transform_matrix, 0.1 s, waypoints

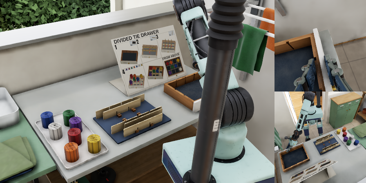R 522 -347 60, 18 -63 -76, -96 -28 1, 24. Base. Camera -555 484 816, 81 -29 -51, -33 -94 1
matrix: 0.215 -0.960 0.178 0.522 -0.727 -0.279 -0.628 -0.347 0.652 0.005 -0.758 0.060; gripper: 0.024
base: 0.000 0.000 0.000

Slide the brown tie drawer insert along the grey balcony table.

matrix: 0.131 -0.986 0.106 0.513 -0.746 -0.168 -0.645 -0.326 0.653 0.005 -0.757 0.060; gripper: 0.012
